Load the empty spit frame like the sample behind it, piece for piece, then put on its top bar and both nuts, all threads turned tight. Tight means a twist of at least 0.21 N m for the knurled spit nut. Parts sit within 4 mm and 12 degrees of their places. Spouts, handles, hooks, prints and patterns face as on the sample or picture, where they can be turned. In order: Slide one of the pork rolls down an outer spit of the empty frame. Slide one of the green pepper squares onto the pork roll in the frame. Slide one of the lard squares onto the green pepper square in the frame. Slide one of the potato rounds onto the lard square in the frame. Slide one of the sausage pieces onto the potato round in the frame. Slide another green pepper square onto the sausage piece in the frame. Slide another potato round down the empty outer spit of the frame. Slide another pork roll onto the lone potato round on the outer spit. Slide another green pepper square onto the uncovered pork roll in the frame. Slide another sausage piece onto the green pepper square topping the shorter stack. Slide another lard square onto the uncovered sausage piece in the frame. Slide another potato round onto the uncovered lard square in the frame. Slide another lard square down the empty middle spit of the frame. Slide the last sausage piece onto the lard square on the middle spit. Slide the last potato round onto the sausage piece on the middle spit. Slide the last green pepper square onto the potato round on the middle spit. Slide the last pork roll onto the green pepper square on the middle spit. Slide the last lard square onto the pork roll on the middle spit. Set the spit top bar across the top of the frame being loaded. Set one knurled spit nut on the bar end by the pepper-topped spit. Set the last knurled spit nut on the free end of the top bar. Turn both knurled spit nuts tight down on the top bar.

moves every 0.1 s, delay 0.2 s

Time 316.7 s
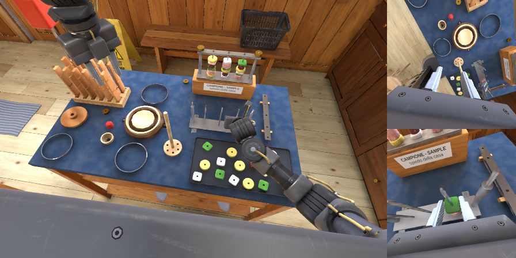C558 R549678371512570570599500484036e584636269 L443589346500600500572500569044e393499315 E507558

R499506500
hold
hold
hold
R500502500
R500499500499499500510
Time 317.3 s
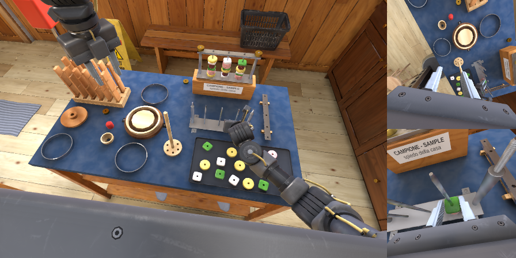C558 R549680371512570570599500483036e583636268 L443589346500600500572500569044e393499315 E507558

R499498500499499500507
hold
hold
R500499498
R499495490
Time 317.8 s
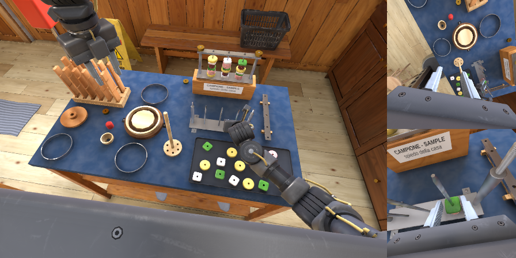C558 R548680371511571570599500484043e584636268 L443589346500600500572500569044e393499315 E507558

R498491480
R500487465500497500500
R504487454500492500500
R514493451500484500500
R524499454500478500500
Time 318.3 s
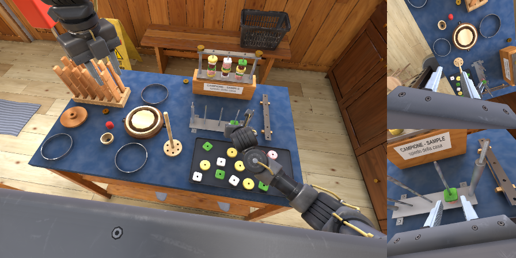C558 R548675358508571570599500489043e594636260 L443589346500600500572500569044e394499314 E507558

R531502455501473500500
R532504454500471501500
R531506453499471501500
R531506453499471500500
R530504455499472500500
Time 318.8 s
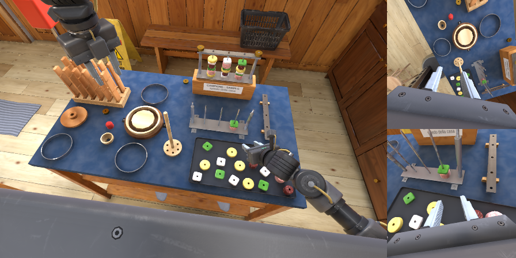C558 R563676332473570566592499539043e621626236 L443589346500600500572500569044e393499315 E507558

R527504460499475501500
R520502471499482501500
R512501481499489500500
R506501491500494500500
hold
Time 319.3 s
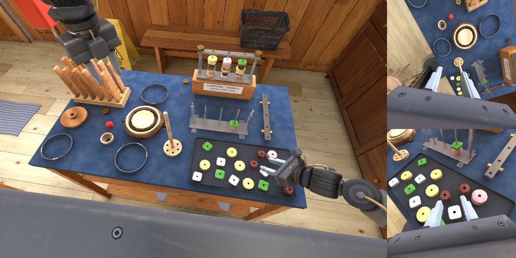C558 R573677316453571553575500566043e639609229 L443589346500600500572500569044e393499315 E507558

R500501500
hold
hold
hold
R500512500500501500500
R500524500500502500500
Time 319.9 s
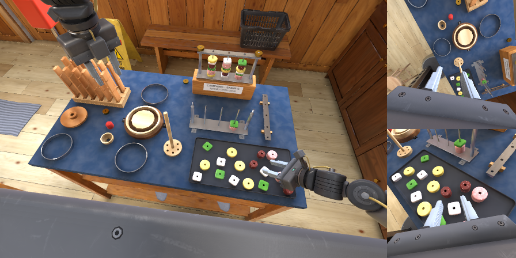C558 R574677316452571552574500567043e640608229 L443589346500600500572500569044e393499315 E507558

R500527499
R500522499500501500487
R500513499
hold
hold
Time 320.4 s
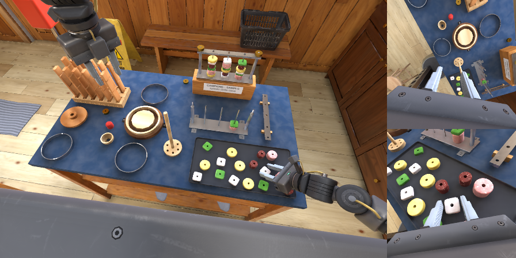C558 R574688315453571553575500566042e635614228 L443589346500600500572500569044e393499315 E507558

hold
hold
R500498500500500500494
R500489500
R499477502500501500500e506493499
R493468514500508500500
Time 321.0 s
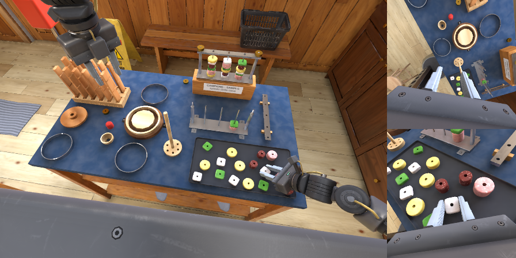C558 R574686315453571553575500566034e636613228 L443589346500600500572500569044e393499315 E507558

R486463527500515500500
R480464537500521500500
R478466542500524500500
R478469543500524500500
R478468544500525499500
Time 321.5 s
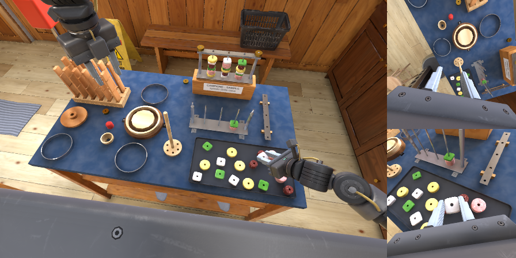C558 R567669329470571564590501543033e631618236 L443589346500600500572500569044e393499315 E507558

R478469542500525499500
R478469542500525499500
R479471542500524500500
R479473543500521500500
R481481544500516500500
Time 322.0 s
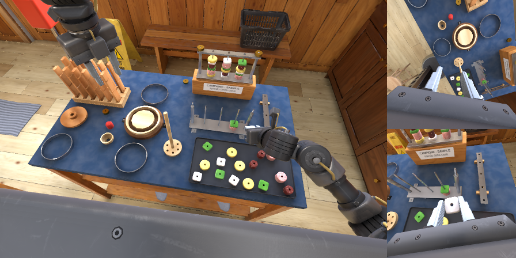C558 R556653352500571571600500500033e608630260 L443589346500600500572500569044e393499315 E507558

R485490543500509499500
R490497532500504499500
R494498520
R497500508
R500501502
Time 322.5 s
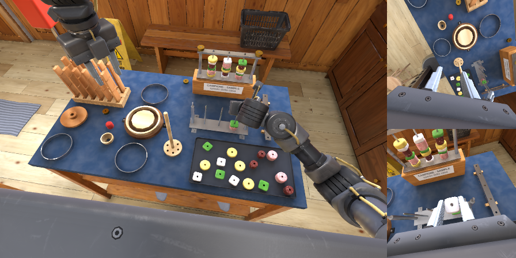C558 R549648370512571569599500483033e597625280 L443589346500600500572500569044e393499314 E507558

hold
hold
hold
R500504500
R501508500
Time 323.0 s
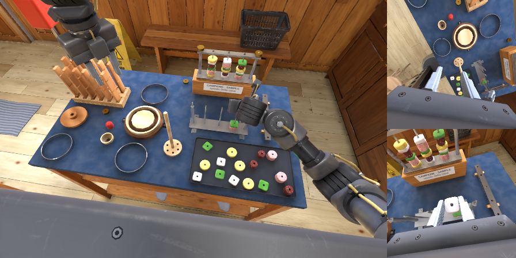C558 R549648371512571570599500484033e597624281 L443589346500600500572500569044e393499315 E507558

R501510500
R500512500
R500513500e506497500
R501514500
R501512499
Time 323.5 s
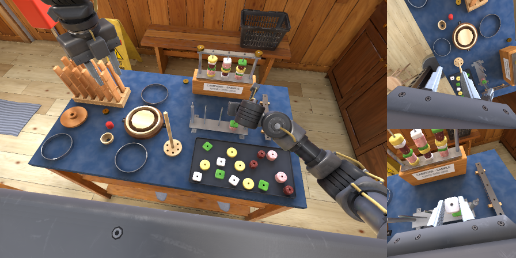C558 R549653371512571570599500484033e600622282 L443589346500600500572500569044e393499315 E507558

R501507500
hold
hold
hold
R500514500
R500526500
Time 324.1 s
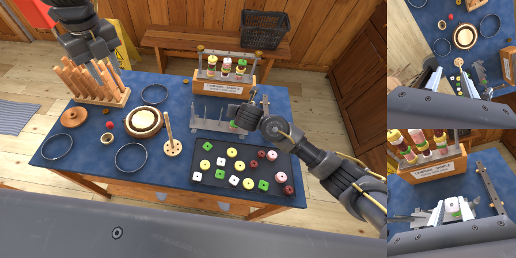C558 R549655371512571570599500484033e601622282 L443589346500600500572500569044e393499315 E507558

R501535500
R501540500
R501541500
R501538500
R501528500
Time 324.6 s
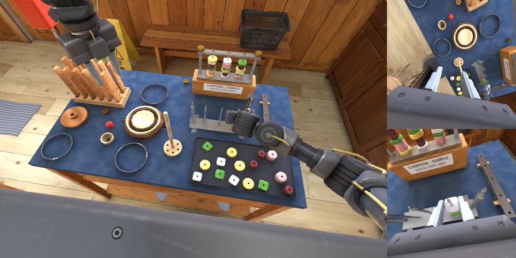C558 R549669372512570570599500484033e602619285 L443589346500600500572500569044e393499315 E507558

R501520500
hold
R501506500
hold
hold
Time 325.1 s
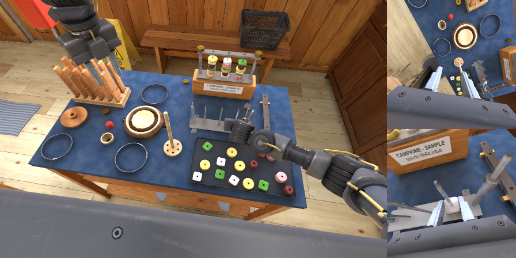C558 R549678372512570570599500484033e601619286 L443589346500600500572500569044e393499315 E507558

R501502499
R501499499499500500510
R501499500499500500508
hold
R499499499
R499499498
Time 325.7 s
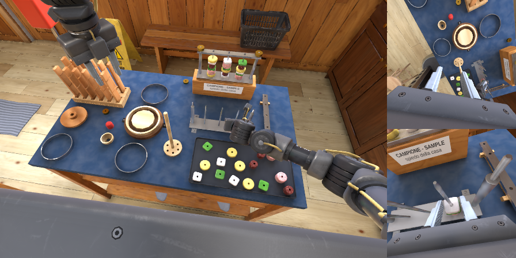C558 R549678371512571570599500484043e601619285 L443589346500600500572500569044e393499314 E507558

R498496491e504503495
R498492482e509502492
R497488469500499500500e516498490
R497486458500498500511e522493491
R500491451500496500500e528486494
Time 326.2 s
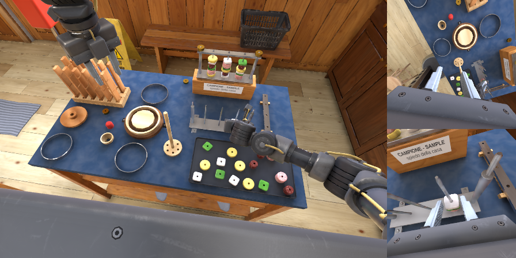C558 R548675366511571569599500484041e605619282 L443589346500600500572500569044e393499314 E507558

R504498450501493500500e530478501
R507504449500491500500
R508506449500491500500e518474513
R508506451500491500500e505479517
R509506454500492500500e497495508
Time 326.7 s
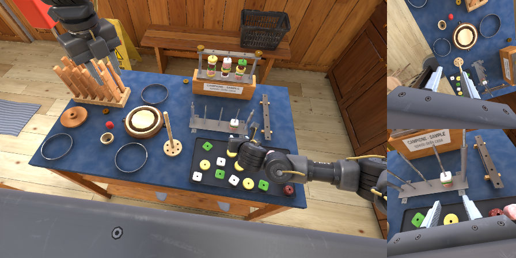C558 R549673341503571571600500495052e617608284 L443589346500600500572500569044e393499315 E507558

R508506453500492500500e499516485
R509506451500491499500e508529459
R510506453500491499500e516528446
R509505458501493500500e518520446
R506503468501494500500e514512457
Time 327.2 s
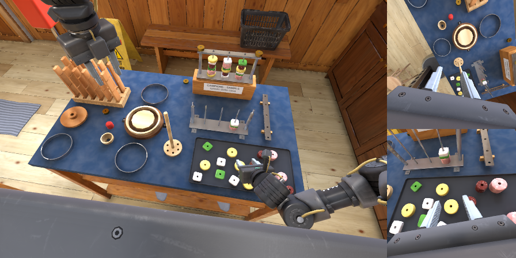C558 R553676315492571570599500511052e621614273 L443589346500600500572500569044e394499314 E507558

R503500480501496500500e510506471
R501500490e506503483
R500502496500499500500e503502490
Re501501495
hold
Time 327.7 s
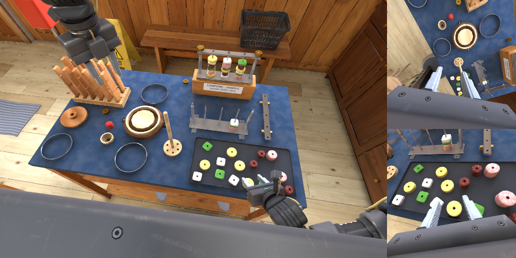C558 R555677303487571569598500519052e625618259 L443589346500600500572500569044e393499315 E507558

hold
hold
hold
R500512501e501502493
R500524501e500503491
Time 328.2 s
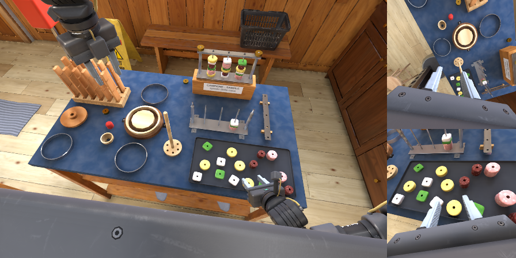C558 R555677303487571569598500519052e625618258 L443589346500600500572500569044e393499315 E507558

R501528499e498503495
R500522499
R500513499
hold
hold
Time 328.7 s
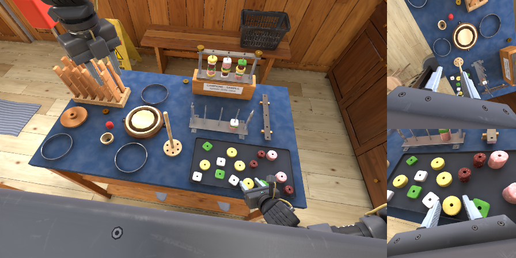C558 R555688303486571569598500519052e624619256 L443589346500600500572500569044e393499315 E507558

R500499500500500500484
hold
hold
R500500500
R500498500
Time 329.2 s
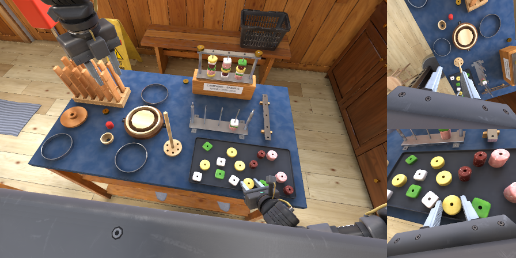C558 R555688303486571569598500519043e625619256 L443589346500600500572500569044e393499315 E507558

R500490500
R500480502500501500490
R498471513500503500500
R496466527500505500500
R495467539500506500500e490496526
R494471545500508500500e487496533
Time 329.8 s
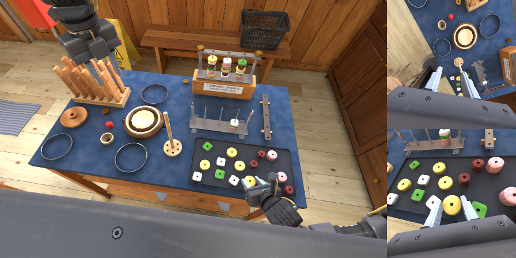C558 R555679307488571570599500516043e625619258 L443589346500600500572500569044e393499315 E507558

R494474547500508500500e486493533
R495474547500508500500e488489531
R494473546500508500500e492492521
R493474545500508500500e492506501
R494474544500507500500e482522487
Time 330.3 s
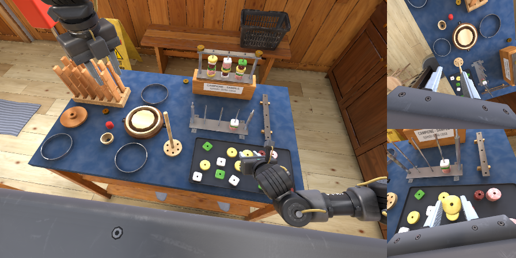C558 R552664330498571570600500502043e619615273 L443589346500600500572500569044e393499315 E507558

R497475543501507500500e470528489
R496476544501508500500e461526500
R495478547500507500500e459517513
R496484548501506500500e459512515
R497492544
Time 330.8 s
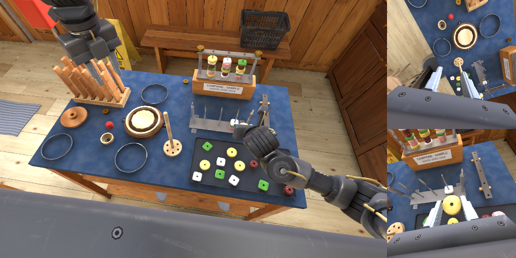C558 R549651354508571570599500488043e603627273 L443589346500600500572500569044e393499315 E507558

R498496534501501500500
R499498521
R500500509
R500502503e502499501
R500502500500500500500
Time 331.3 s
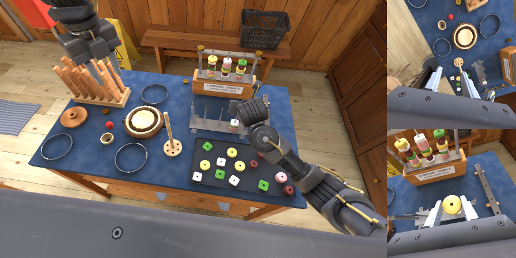C558 R549648371511571570599500484043e589630276 L443589346500600500572500569044e393499315 E507558

hold
hold
hold
hold
hold
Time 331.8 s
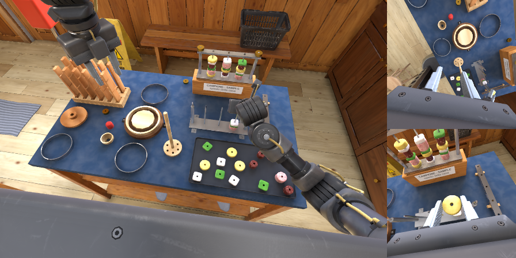C558 R549648371511571570599500484043e590630276 L443589346500600500572500569044e393499315 E507558

R500504500
R500508500
R500510500
R500511500
R500513500
R500514499500500500510
